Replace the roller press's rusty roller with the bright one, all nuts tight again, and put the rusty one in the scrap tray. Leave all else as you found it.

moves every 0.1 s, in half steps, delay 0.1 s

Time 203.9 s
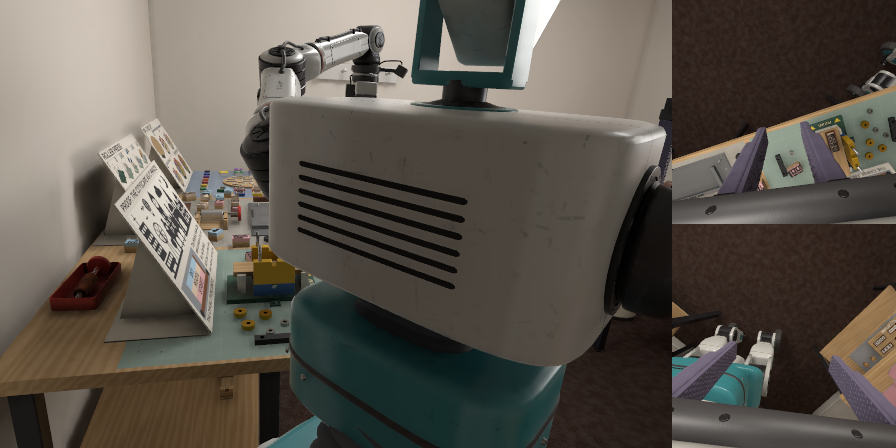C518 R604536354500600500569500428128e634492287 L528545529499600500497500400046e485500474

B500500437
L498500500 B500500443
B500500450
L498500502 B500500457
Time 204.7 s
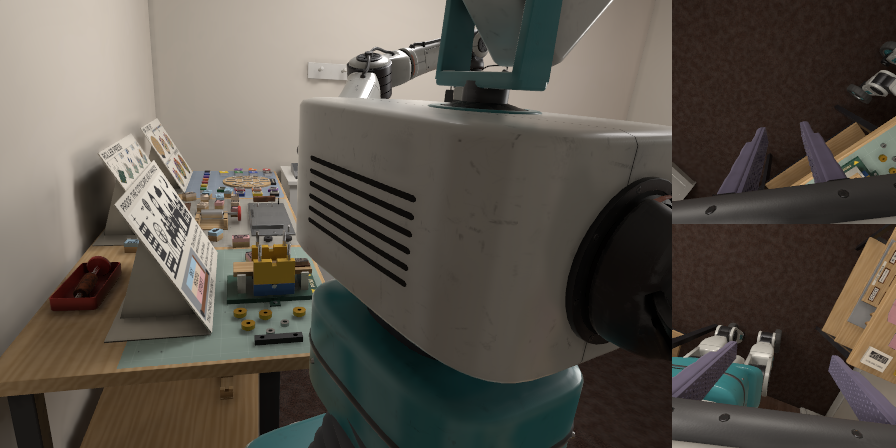C518 R602536330500600500546500411128e614492260 L578545519499600500469500405046e519500479

B502500500
B506500506
B510500510
B515500515
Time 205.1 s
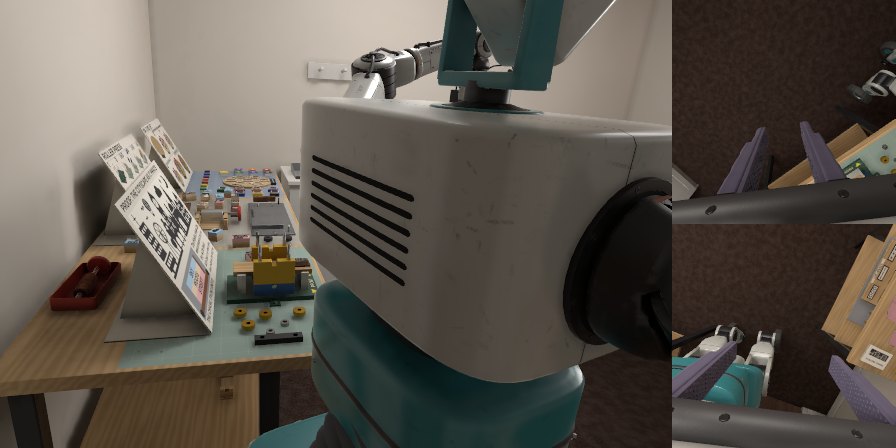C518 R603536331500600500546500411128e615492261 L578545519500600500469500405046e519500480

B520500519
B525501524
R502500502 L500502502 B530501528
L498502502 B534501532
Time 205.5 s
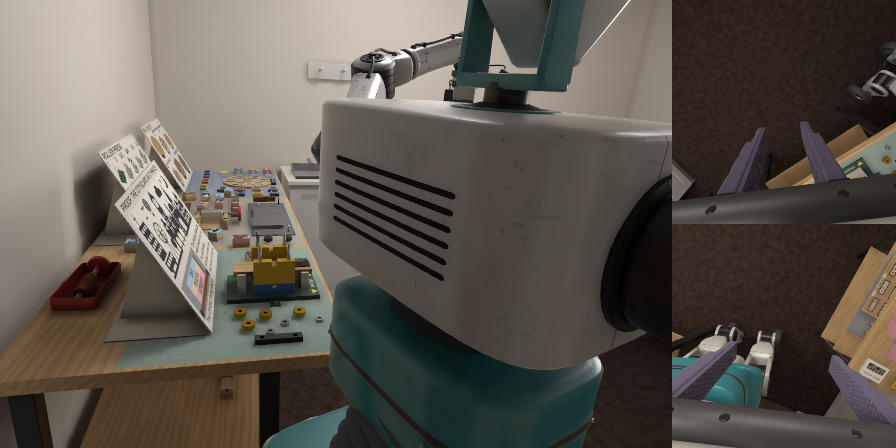C518 R613536341500600500552500414128e632492274 L575545528500600500475500403046e518500485

B538501536
B542502540
L500500502 B545502544
B549502548
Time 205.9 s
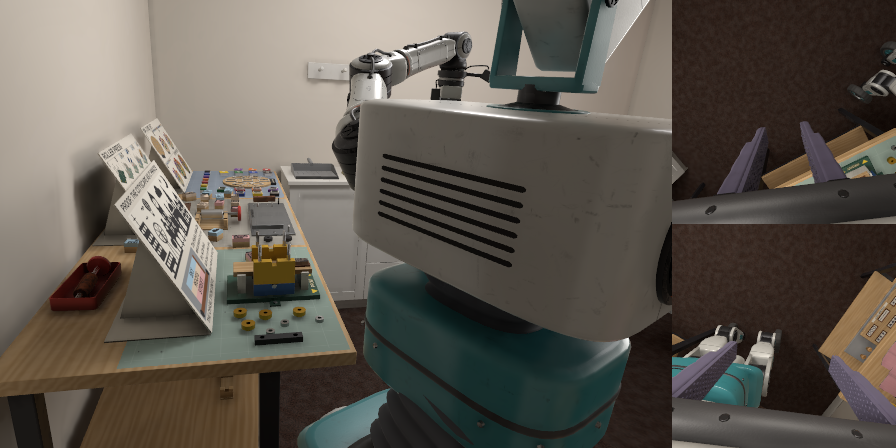C518 R626536358500600500560500420128e650492291 L570545540500600500485500401046e518500491

B553502551
B556503554
B559503556
B562503559
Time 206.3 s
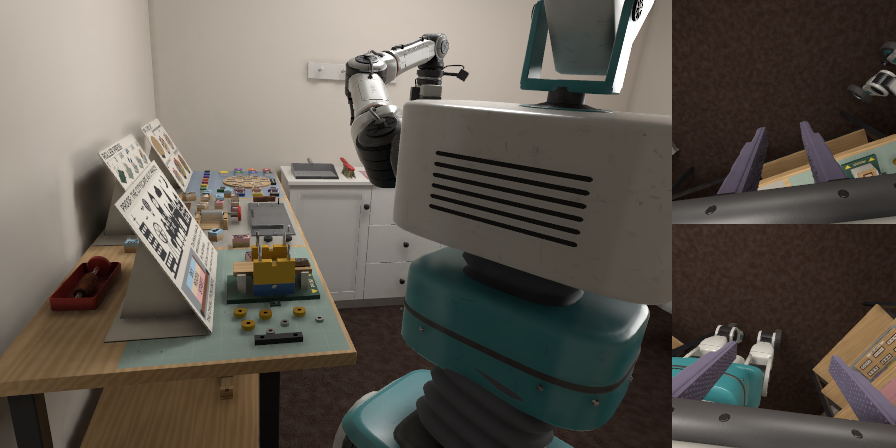C518 R645536391500600500573500432128e684492334 L558545560500600500503500400046e515500504

R500500502 B564504562
B566504564
L498502502 B568504566
L498502500 B570504568
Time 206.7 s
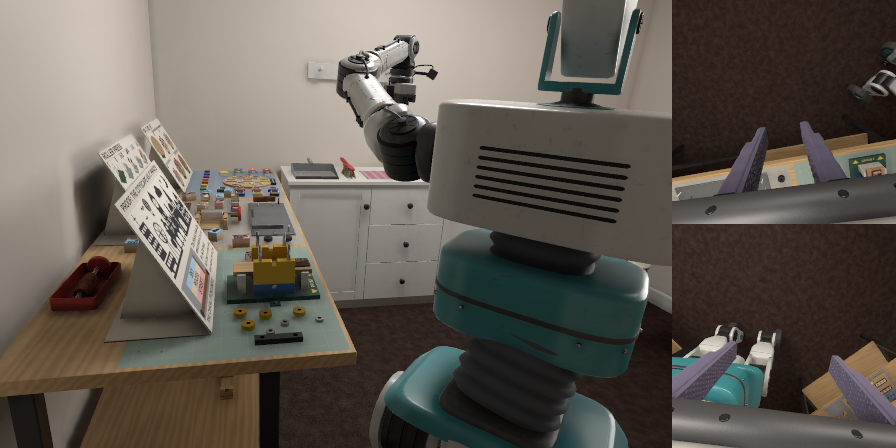C518 R657536425500600500583500445128e702492369 L543545577500600500519500402046e511500513

B571505569
B573505569
B573505570
B574505571
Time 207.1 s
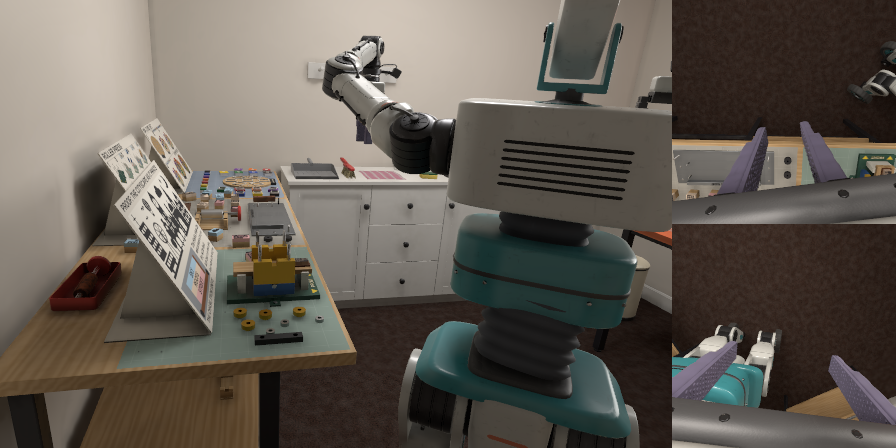C518 R665536475500600500594500466128e723492440 L518545596500600500542500409046e500500527

L498500500 B574505571
B573505571
B572505571
B572504570
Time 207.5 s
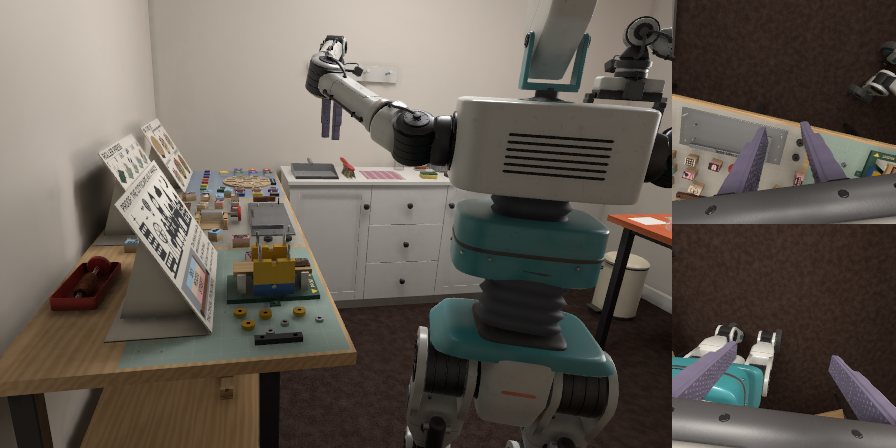C518 R661536522500600500599500488128e726492500 L491545607500600500561500421046e489500536

B571504568
B570504567
B568504566
B566504564
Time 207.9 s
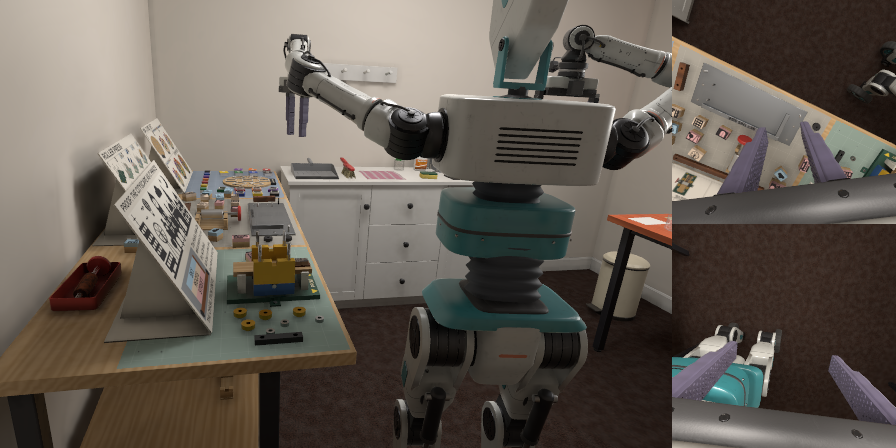C518 R650536560500600500600500506128e719492543 L467545612500600500575500433046e480500542

B564504561
B562503559
L500500500 B559503556
B555503553
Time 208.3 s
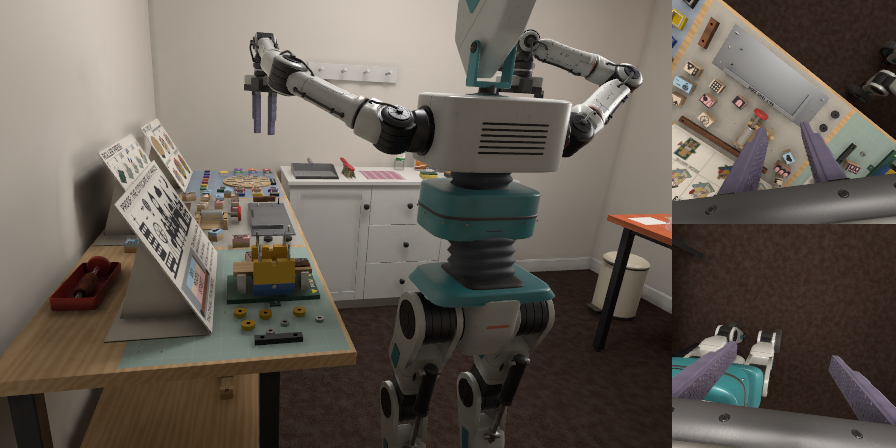C518 R631536596500600500597500525128e703492593 L442545613500600500586500449046e468500546

B552503550
B548502547
L500500500 B545502544
B541501540
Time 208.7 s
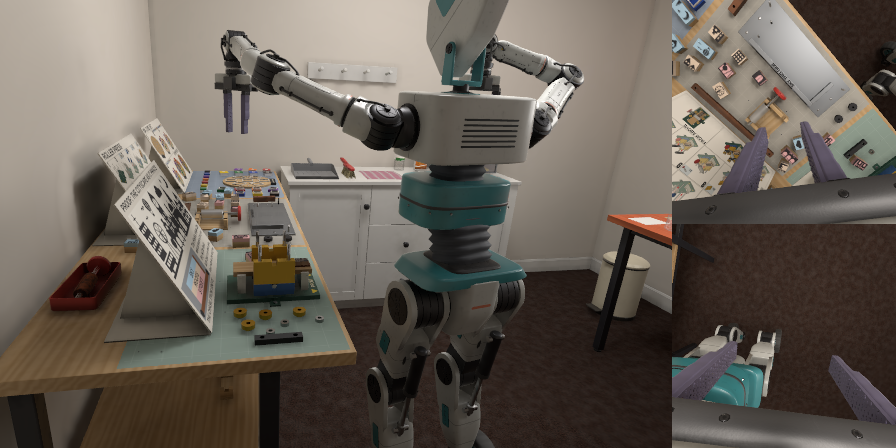C518 R609536626500600500591500541128e677492638 L419545609500600500593500464046e455500548

B537501536
L502500500 B533501531
B528501527
B524500523
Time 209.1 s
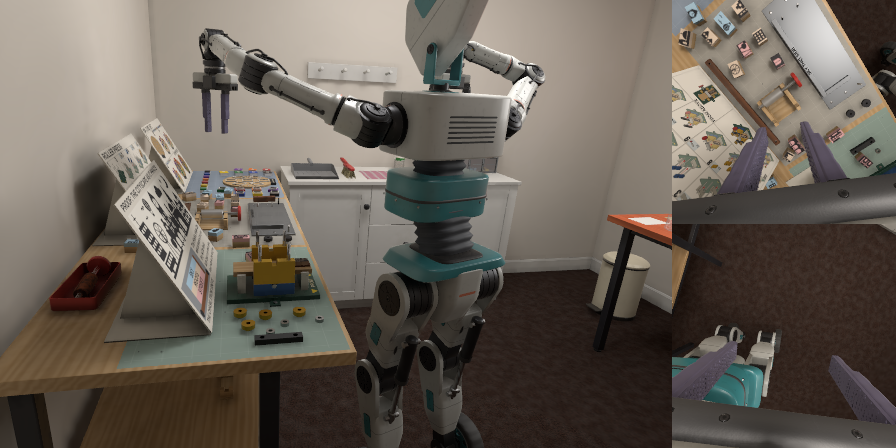C518 R593536642500600500586500551128e660492660 L406545606500600500597500475046e449500548

R502500498 B519500519
B515500514
L502498500 B510500509
B505500505
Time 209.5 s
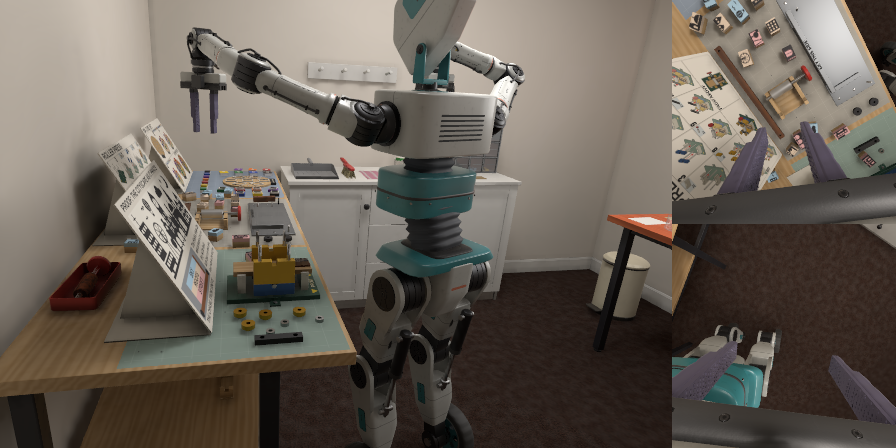C518 R585536648500600500583500555128e653492668 L400545603500600500598500479046e446500548

hold
hold
L500500500
hold
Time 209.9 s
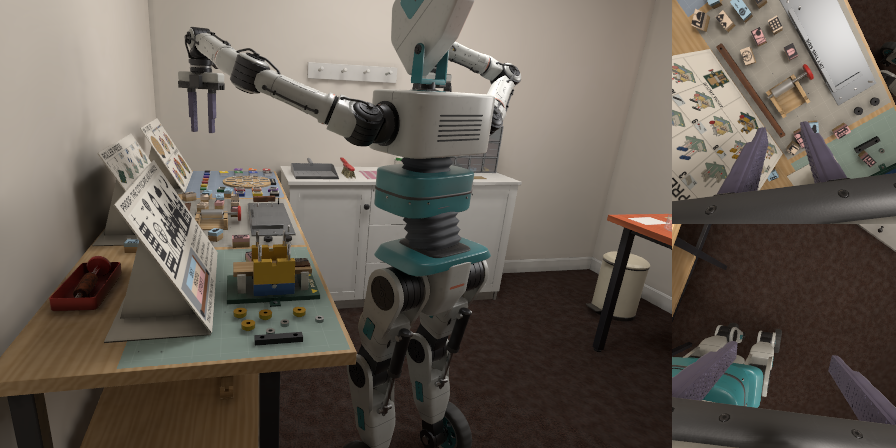C518 R583536649500600500583500556128e652492670 L399545603500600500598500480046e446500548

hold
hold
L502524502500514500514
L503552509500530500500
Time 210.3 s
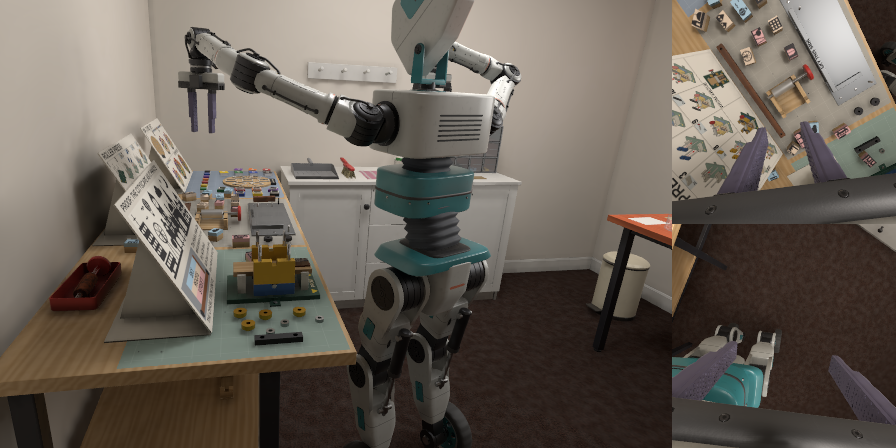C518 R583536649500600500583500556128e652492670 L399546603500600500598500479046e445501548

L502578512500544500500
L502596514500554500500
L504604515500560500500e489536490
L504604515500560500500e493532493
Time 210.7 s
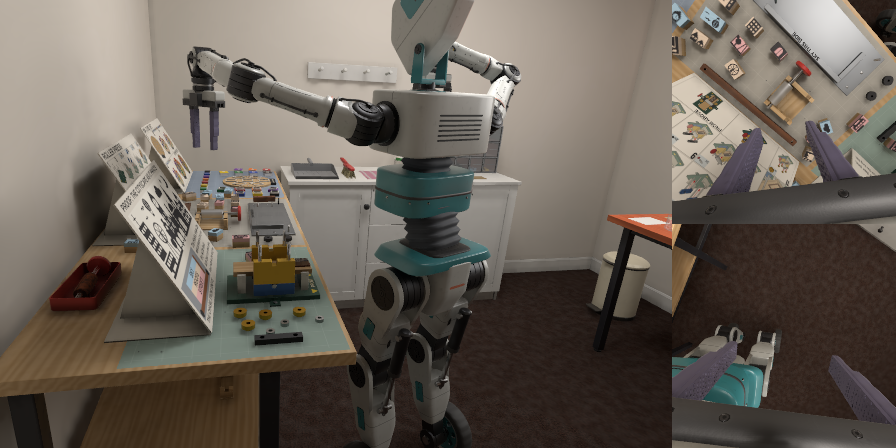C518 R583536649500600500583500556128e652492670 L400564606500600499584500446060e443509545

L504604515500560500500
L504604515500560498500
L504602515500558498500
L504596515502556500500
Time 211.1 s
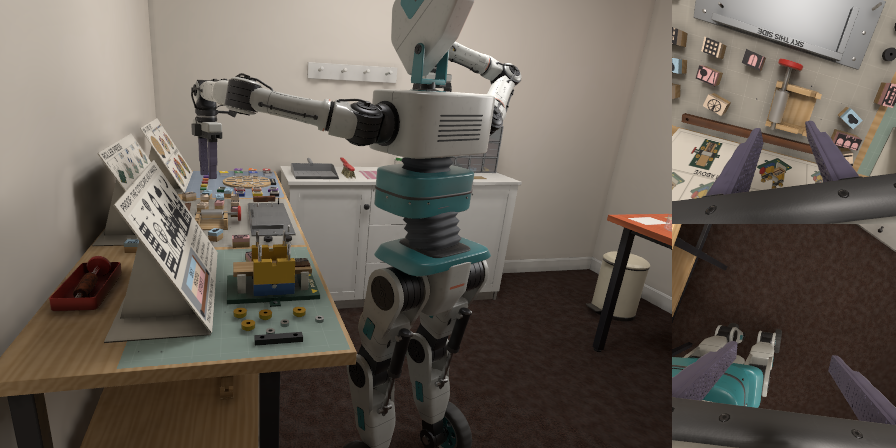C518 R583536649500600500583500556128e652492670 L400585609500600499556499417060e441515546

L502578512502546500500
L501554508502532500500
L501528504502516500500e499506504
hold
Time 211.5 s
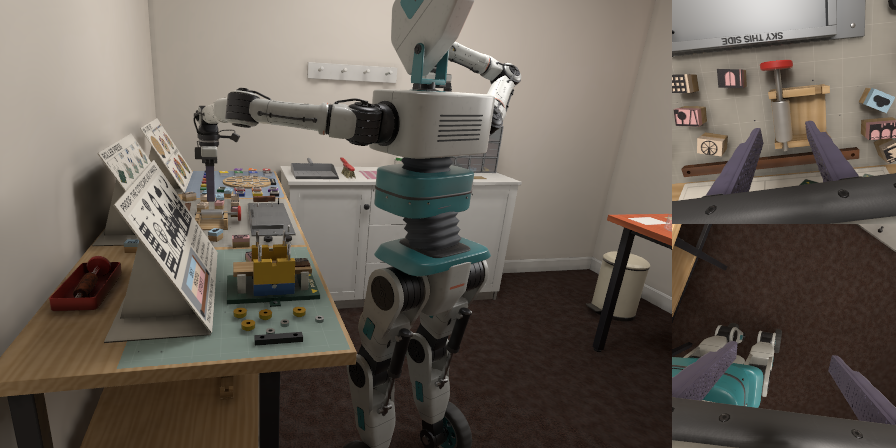C518 R583536649500600500583500556128e652492670 L401603611500600500523500403060e441522549

L500498500500500502500
hold
L500500500500500500500
L500500500
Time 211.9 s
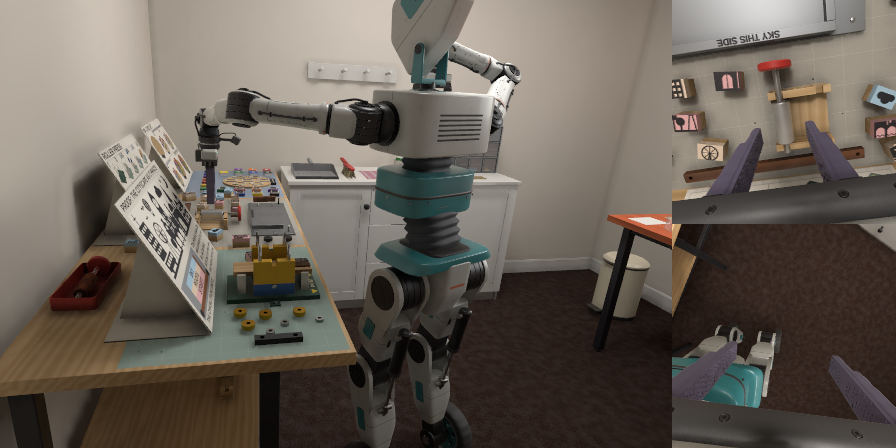C518 R583536649500600500583500556128e652492670 L401603611499600499522500402060e441522549

hold
L500502500500500500486
L500518502
L502538502
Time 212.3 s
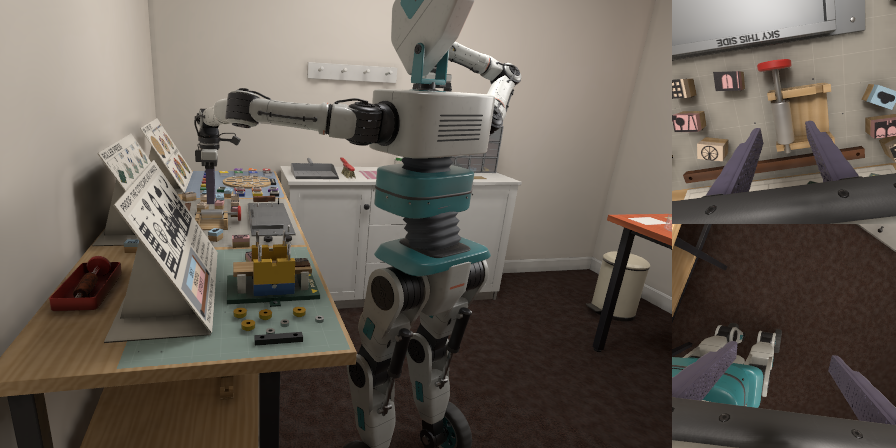C518 R583536649500600500583500556128e652492670 L401603611500600500522500402060e441522549

L502548500
L500548500
L500538500
L500526500
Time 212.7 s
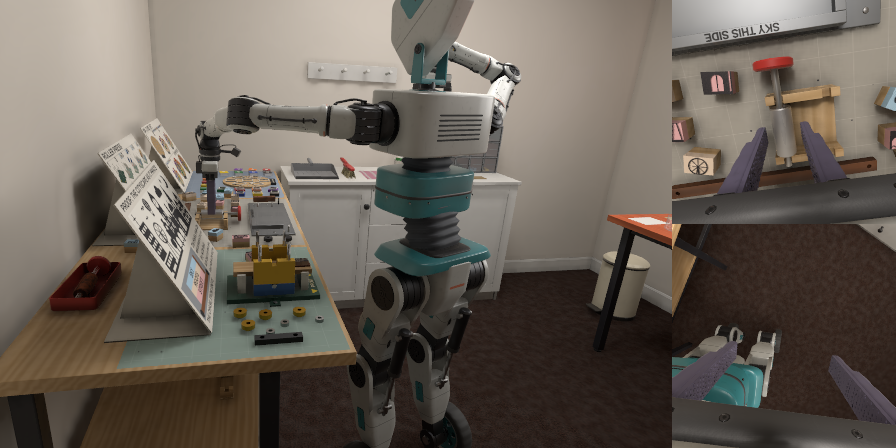C518 R583536649500600500583500556128e652492670 L401614611500600499522500402046e441527551

L500512500
L500504500
hold
L500500500500500500460
L500500500500500500460
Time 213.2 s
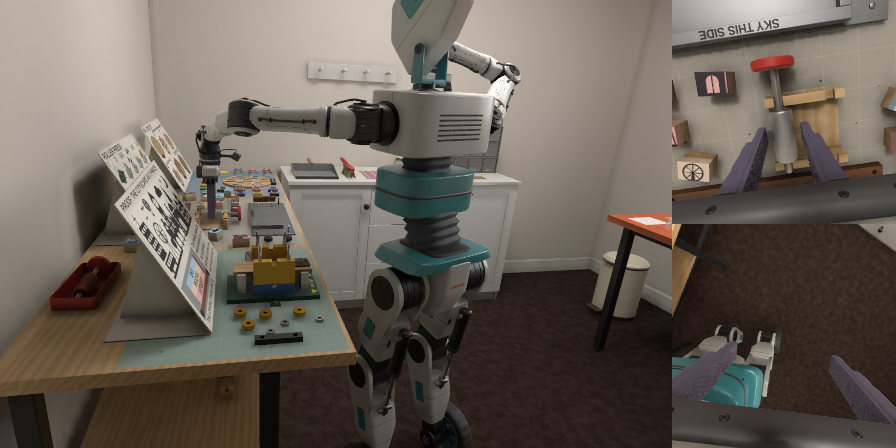C518 R583536649500600500583500556128e652492670 L401616611500600500522500402046e441528551

L500500500500500500460
hold
L500500500500500500471
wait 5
L500472500500494500500
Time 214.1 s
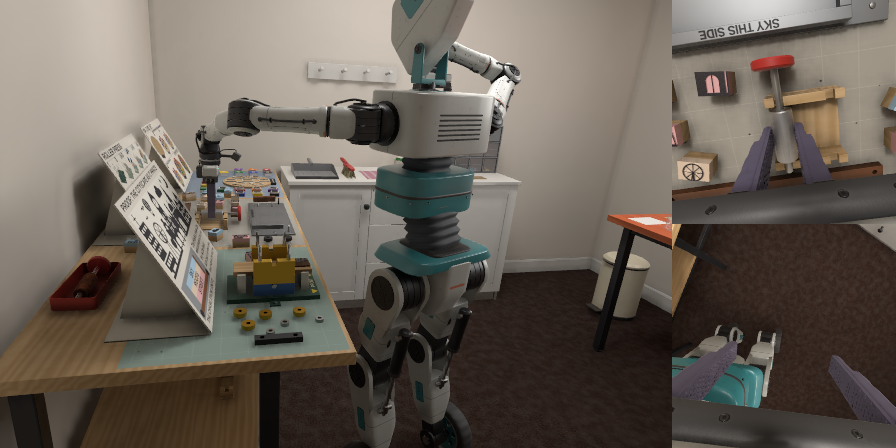C518 R583536649500600500583500556128e652492670 L401616611500600500522500402029e441528551

L502442500500486500500e499470492
L513414506500480500500e500458488
L533406511500478498500e501462484
L563428522500484498500e500470486
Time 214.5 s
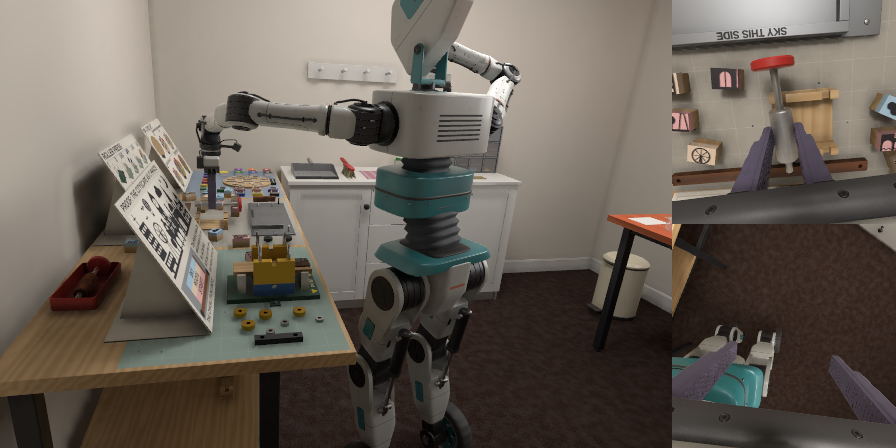C518 R583536649500600500583500556128e652492670 L403603612499600499533500406029e441521548

L586456530500490498500e501476492
L597470538500494500500e504476503
L599472540500496498500
L598470544500496498500
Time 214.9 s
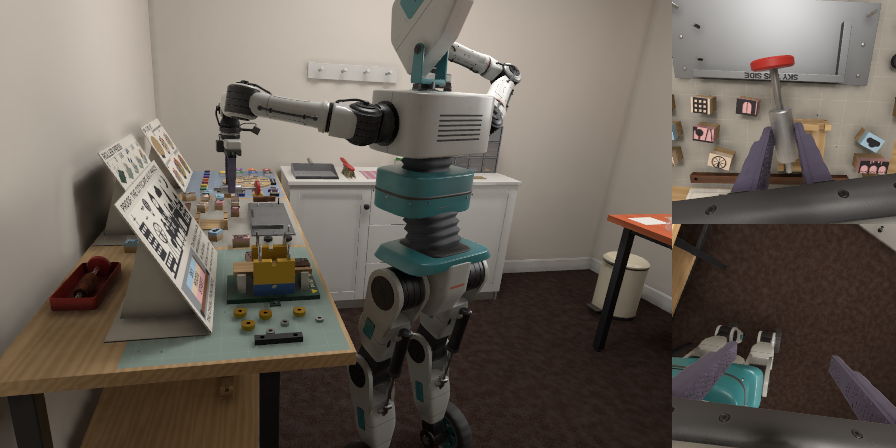C518 R583536649500600500583500556128e652492670 L422594619498600499540500408029e442516548

L598470546500494498500
L596470546500494498500e509478542
L596470548500494498500e513476547
L596472548500494498500e514480549
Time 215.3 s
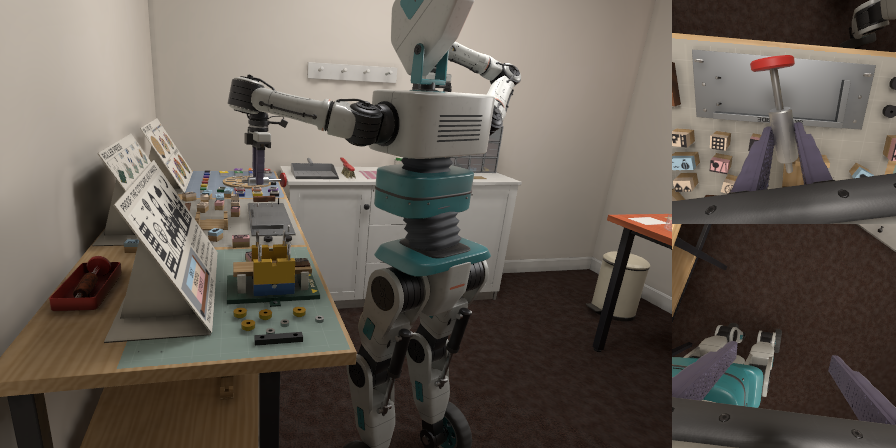C518 R583536649500600500583500556128e652492670 L443588629499600499544500410029e444511557

L596472548500496498500e518480552
L594470548500496498500e522480554
L590472547502494498500e526478555
L573476538
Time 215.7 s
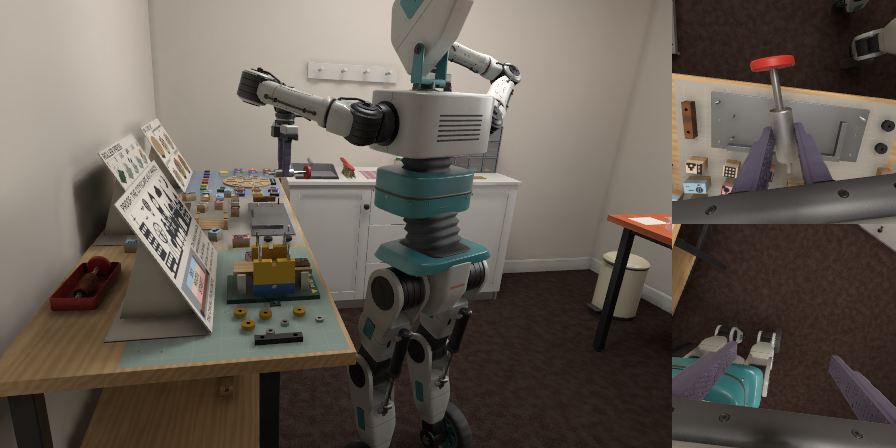C518 R583536649500600500583500556128e652492670 L464582640499600499548500412029e448507569

L554482527500498498500
L528488515500498498500
hold
L500498500
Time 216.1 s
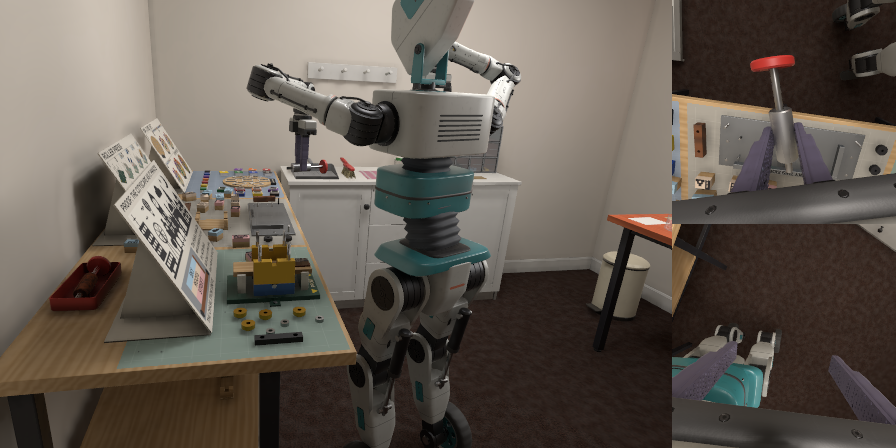C518 R583536649500600500583500556128e652492670 L473579645499600499549500413029e451505574

L500498500
hold
B500500504
B500500511
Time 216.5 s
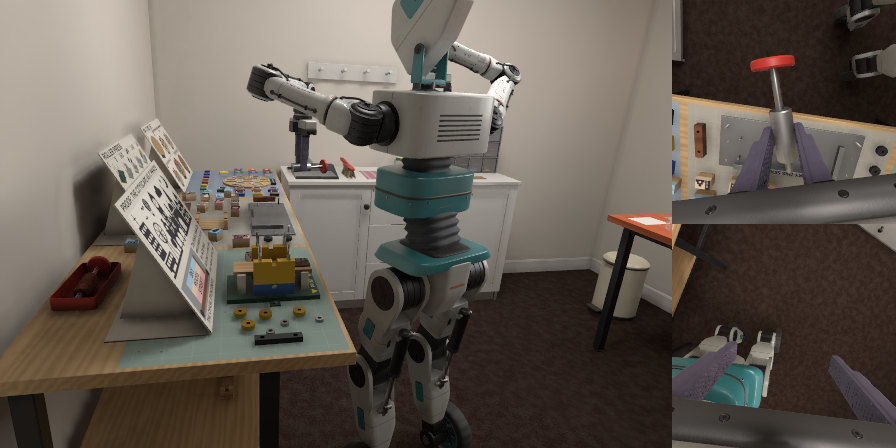C518 R583536649500600500583500556128e651492670 L473579645499600499549500413029e451506574

B500500520
B500500528
B500500535
L498498498 B500500542
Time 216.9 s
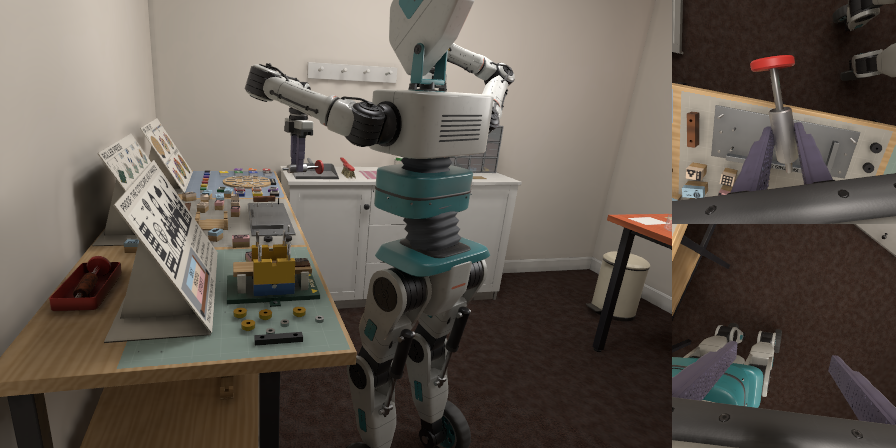C518 R579536650500600500580500560128e646492674 L469579639499600499554500416029e451506567

R498500500 B500500549
B500500555
B500500560
B500500566
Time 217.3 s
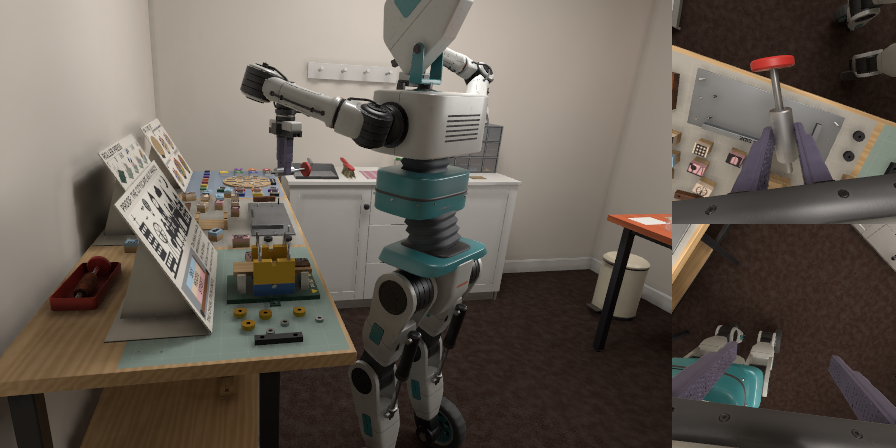C518 R564536649500600500568500573128e623492685 L457579620499600499568500426029e452506543

B500500571
L500496498 B500500574
B500500577
B500500579
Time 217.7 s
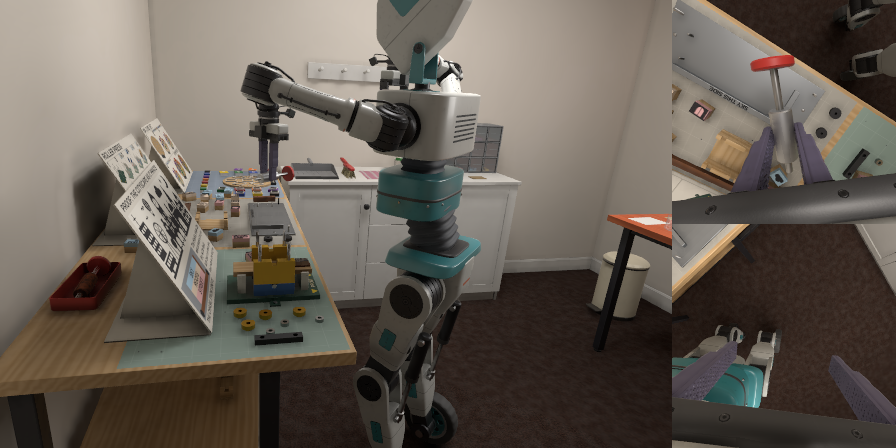C518 R548536645500600500553500585128e602492692 L449579597500600499580500440029e458506523

B500500581
B500500582
B500500582
B500500580
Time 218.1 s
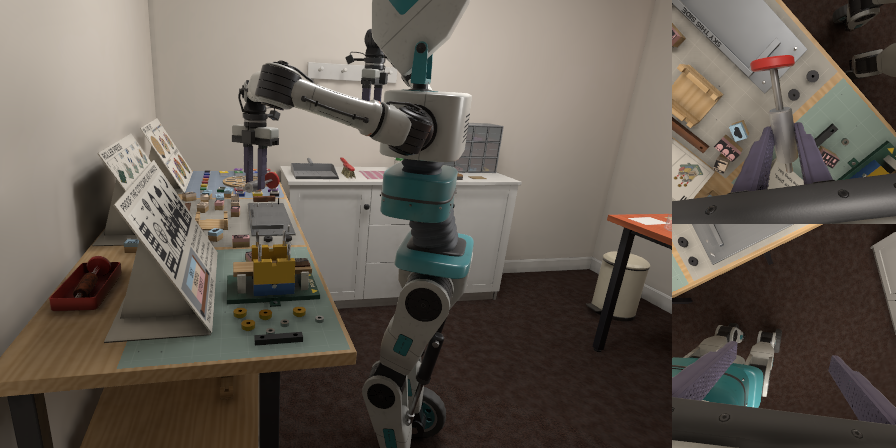C518 R529536636500600500531500595128e570492695 L445579564500600499593500462029e472506495

B500500578
B500500576
B500500573
B500500569
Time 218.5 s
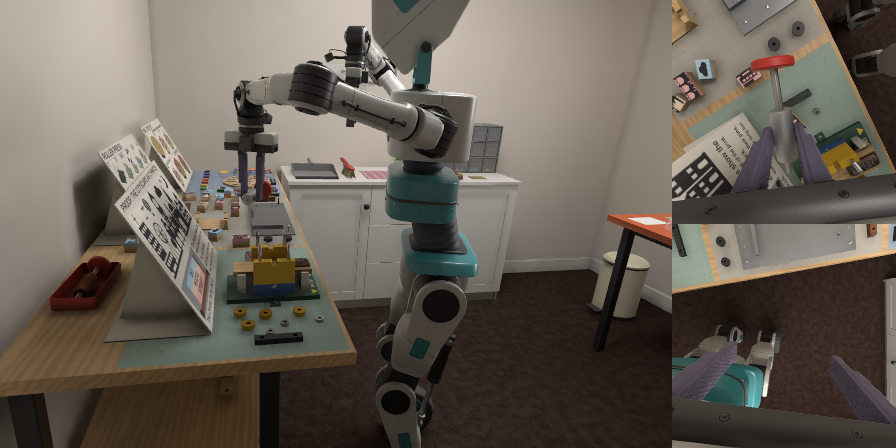C518 R511536621500600500504500600128e532492687 L450579530500600499599500488029e497506467

B500500564
B500500559
B500500553
L500496502 B500500547
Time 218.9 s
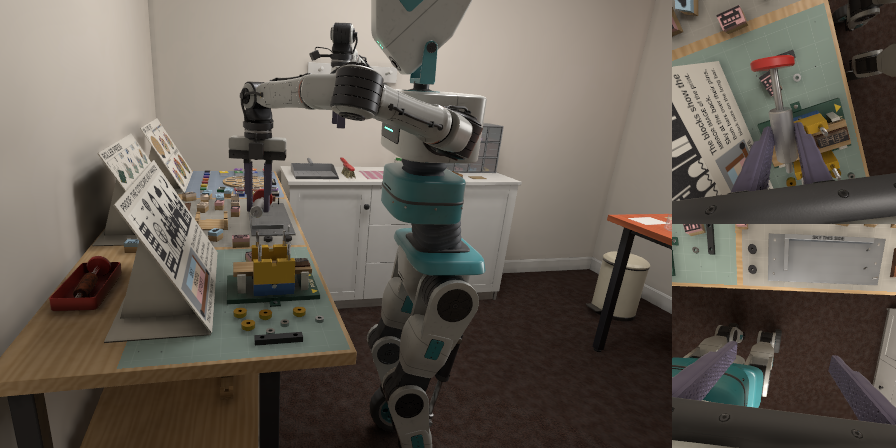C518 R502536608500600500485500599128e510492677 L459579506500600499600500508029e516506455

B500500540
B500500532
R502500502 B500500524
L500498502 B500500517
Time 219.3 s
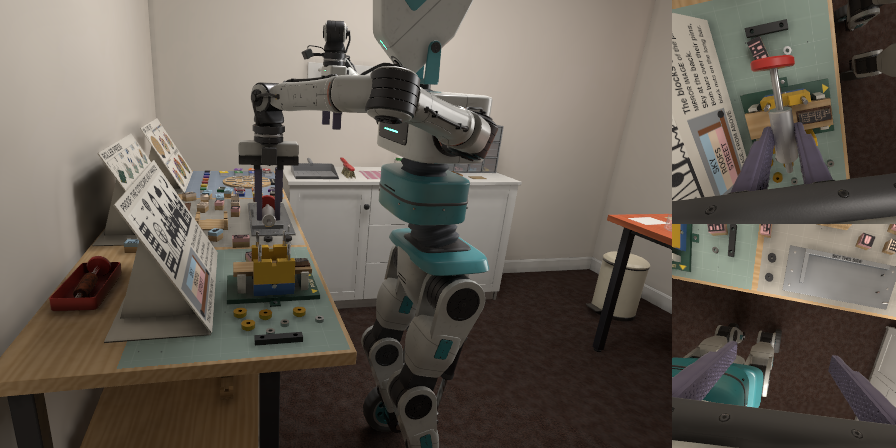C518 R498536600500600500474500597128e501492671 L466579494500600499598500518029e526506450

L499498504 B500500509
hold
L500496502
L500496500502500500500
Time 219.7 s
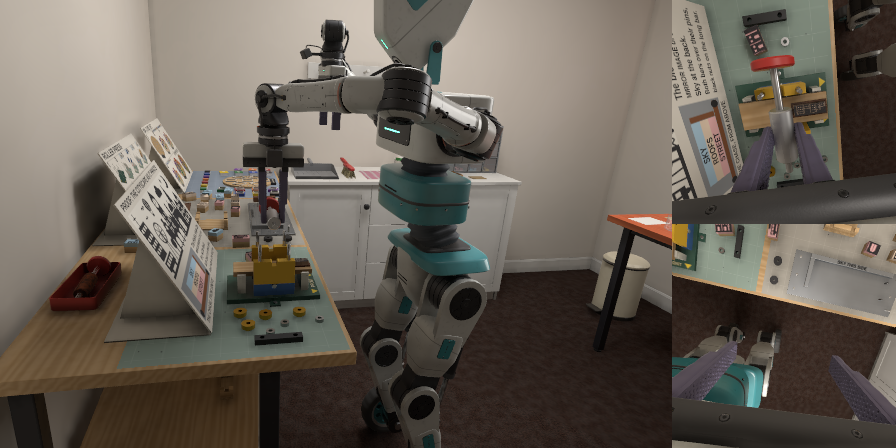C518 R497536597500600500471500596128e497492669 L468579491500600499598500521029e530506449

hold
hold
hold
hold
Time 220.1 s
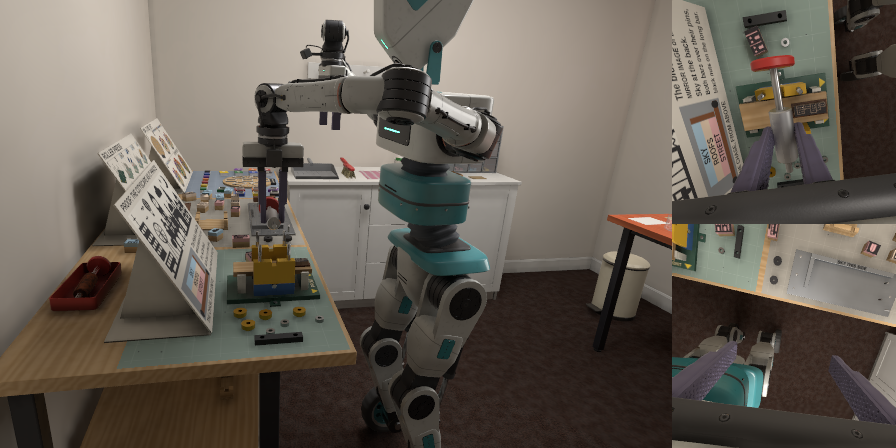C518 R497536598500600500471500596128e498492669 L468579491500600500598500521029e530506449

L502520502
L502546502
L502562502
L500564502
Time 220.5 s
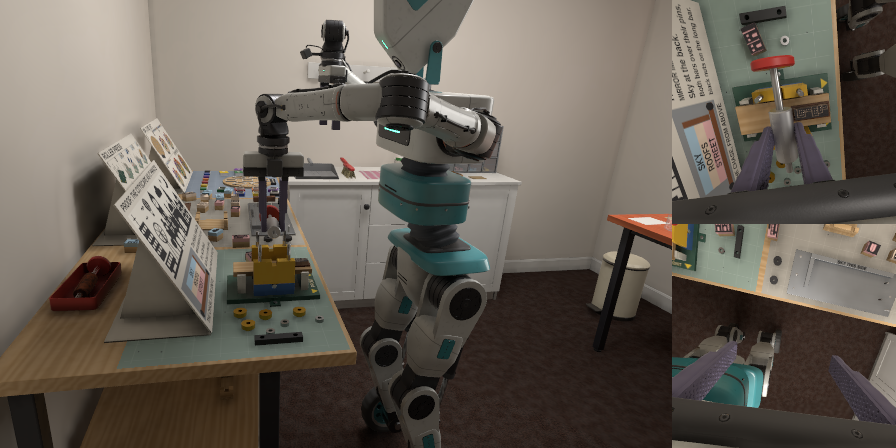C518 R497536598500600500471500596128e498492669 L468586491501600500598500521029e529508449

L502560500e492524501
L502550500e494518501
L500536500e496518499
L500524500e498512500
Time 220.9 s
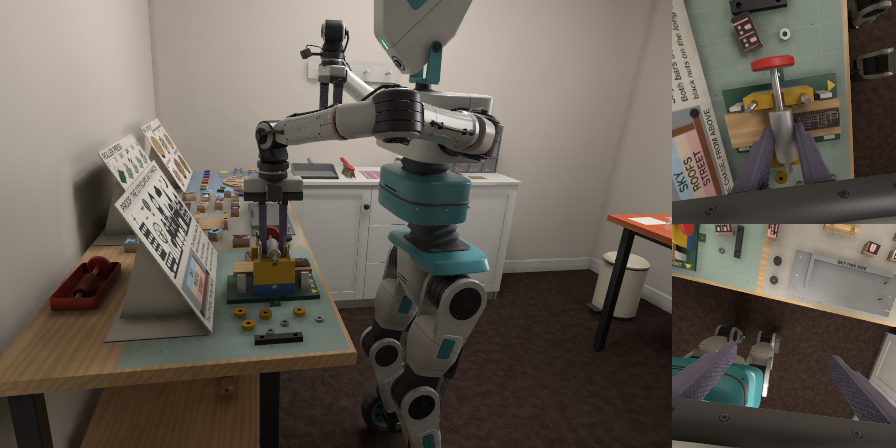C518 R497536598500600500471500596128e497492669 L468600492501600500598500521029e527515449

L500512500
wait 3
L500502500500500500517
hold
hold
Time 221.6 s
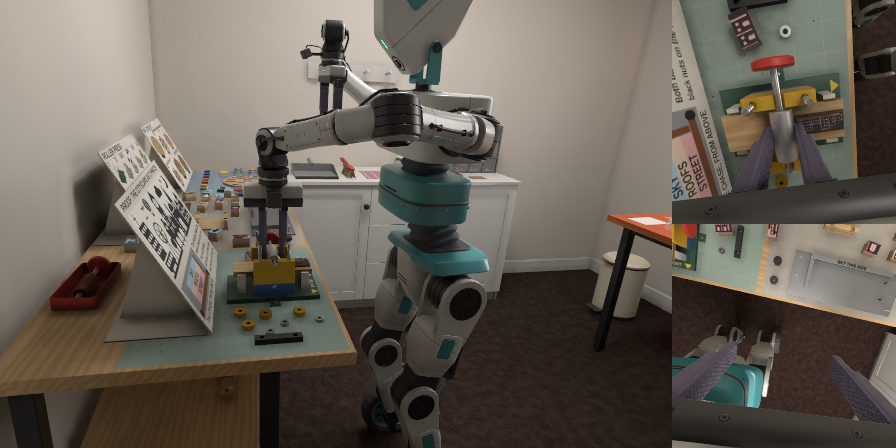C518 R497536598500600500471500596128e497492669 L468602491500600499598500521029e527516449

hold
L500500500
hold
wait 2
L500476500
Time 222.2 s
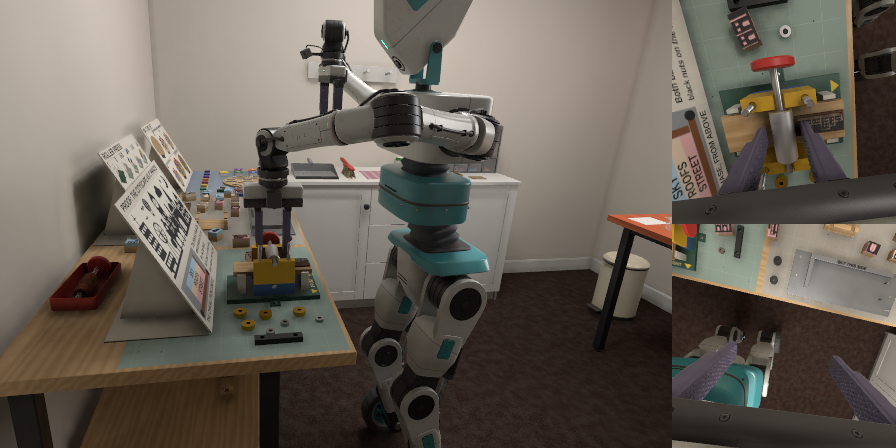C518 R497536598500600500471500596128e497492669 L468602491500600500598500521046e527516449

L500448500
L500430500
L499422504500500500540e508462503
L495422519500500500540e497458516
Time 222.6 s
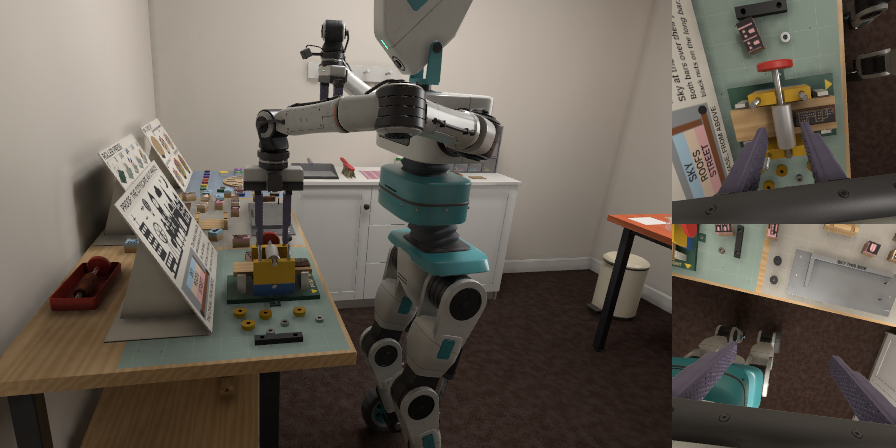C518 R497536598500600500471500596128e497492669 L468590492500600500598500521046e528512448

L489432543500500498540
L480460572500500498540
L474486595500500500540
L470500607500500500534e445496576
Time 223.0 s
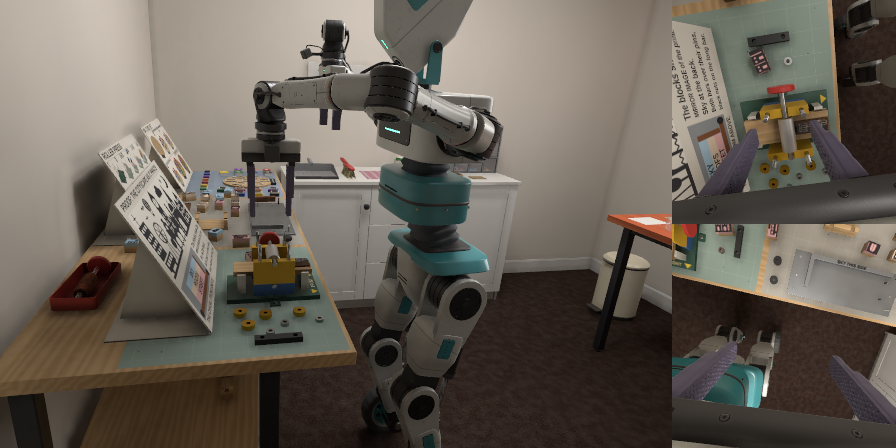C518 R497536598500600500471500596128e497492669 L465578503501600500598499521082e524505455

L471504605e448498583
L472518599e455508580
L475538589
L481568566
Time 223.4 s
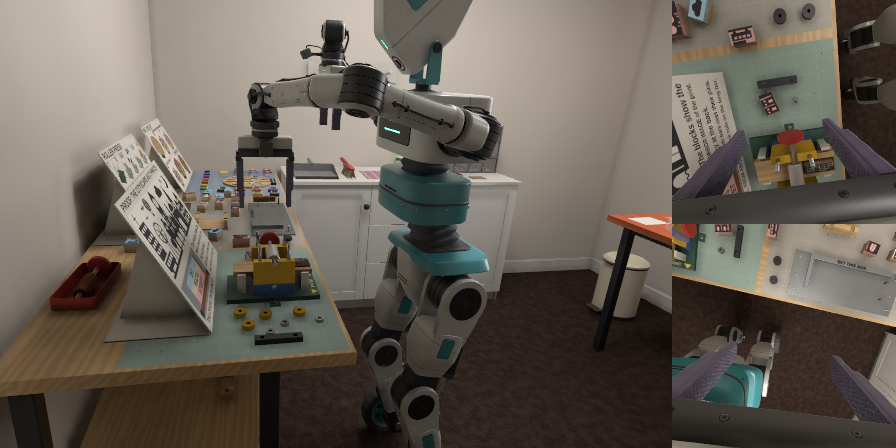C518 R497536598500600500471500596128e497492669 L458582528501600499598499521106e511507476

L487594542
L491604529e481552527
L492600527e485550528
L494580521e488540526
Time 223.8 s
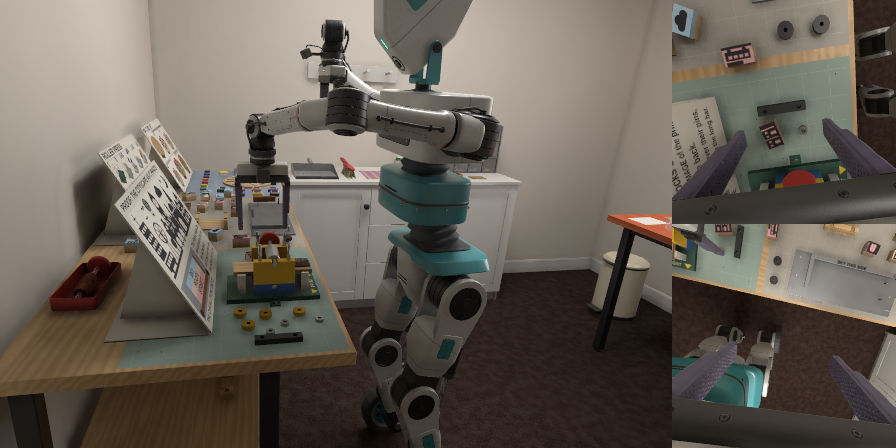C518 R497536598500600500471500596128e497492669 L456601535501600500598499521106e507516482

L495556515e493528519
L497528508e497520508
Le500510498
hold
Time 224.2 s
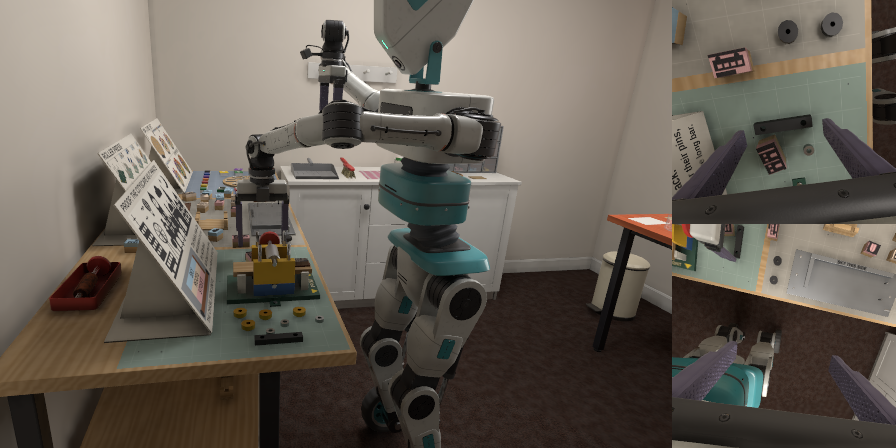C518 R497536598500600500471500596128e497492669 L455612538501600500598499521106e505523487

hold
L500524500
L500546500
L500546500
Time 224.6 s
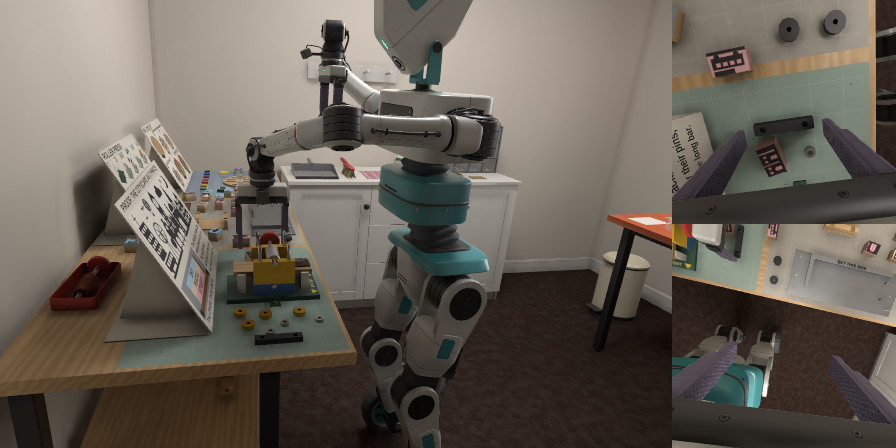C518 R497536598500600500471500596128e498492669 L455617538501600500598499521106e505526487

L500534500
L500518500
hold
hold
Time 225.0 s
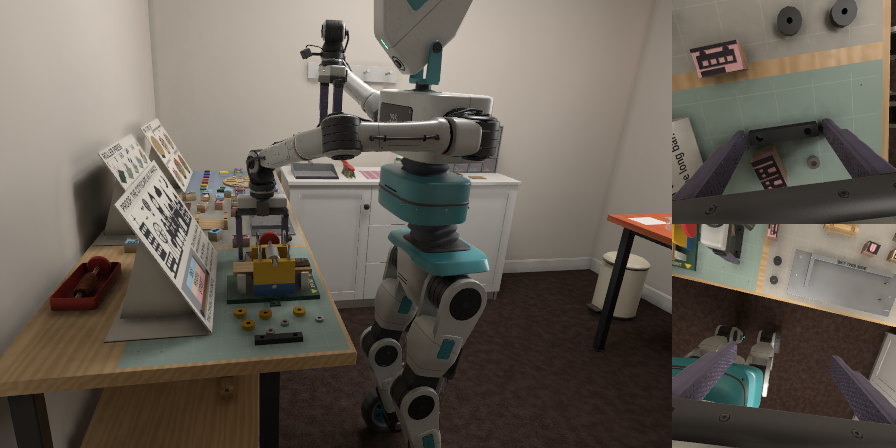C518 R497536598500600500471500596128e498492669 L455621538501600500598499521106e505529488

L500500500500500500460
L500500500500498500460
L500500500500498500460
L500500500500500500460
L500500500500500500490
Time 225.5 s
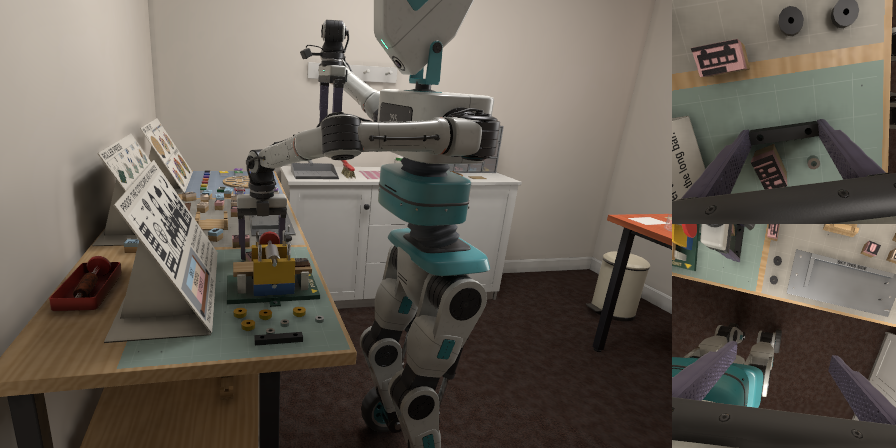C518 R497536598500600500471500596128e497492669 L455621538501600500598499522091e505529488

L500500500500500500490
L500500500500500500490
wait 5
L500474500e498478498
L500444500
L503420494
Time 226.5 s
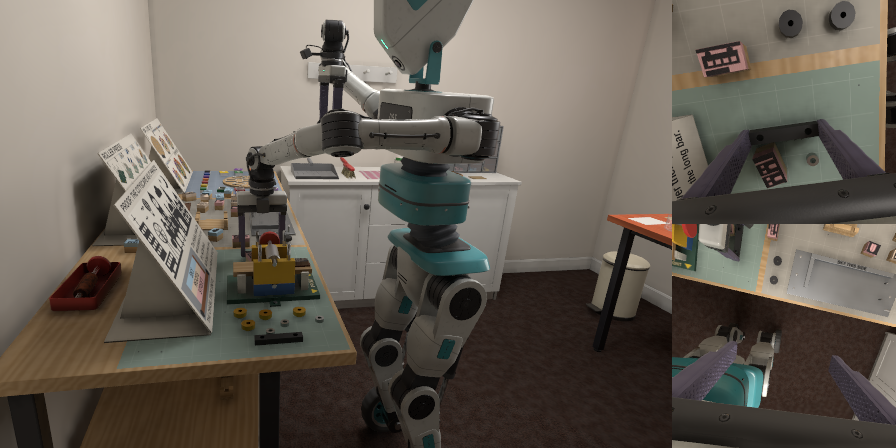C518 R497536598500600500471500596128e498492669 L455617538500600500598500522091e505528487

L504408488
L505402483e512442478
L508406475e514444476
L513420458e521454461
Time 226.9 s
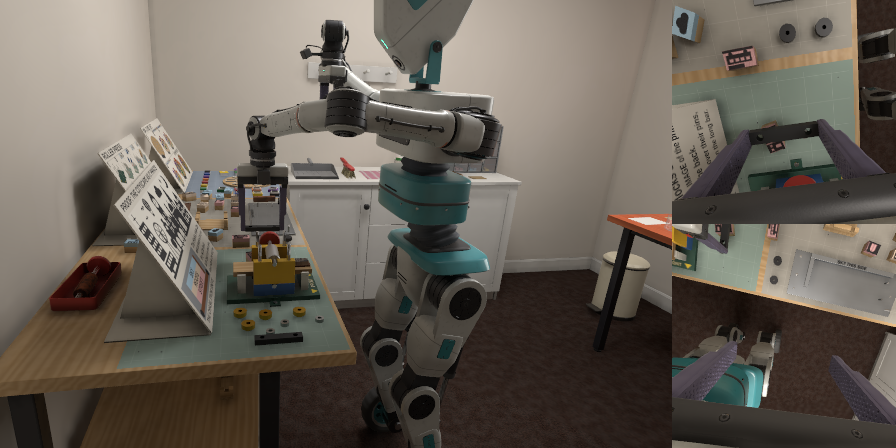C518 R497536598500600500471500596128e497492669 L456595534500600500598500522091e507513481

L519438436e530464442
L525458419e536472431
L529472409
L527482407
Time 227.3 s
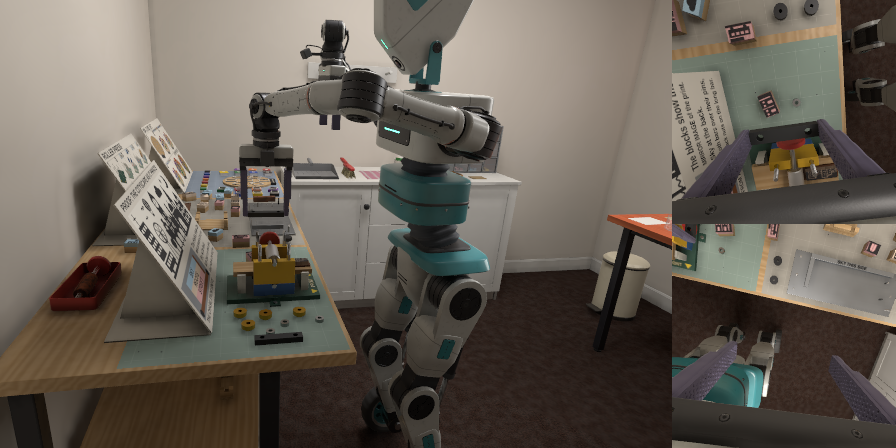C518 R497536598500600500471500596128e498492669 L461585520500600500598500522091e513508471

L527490411
L521506434
L512518461
L505514483e508500491
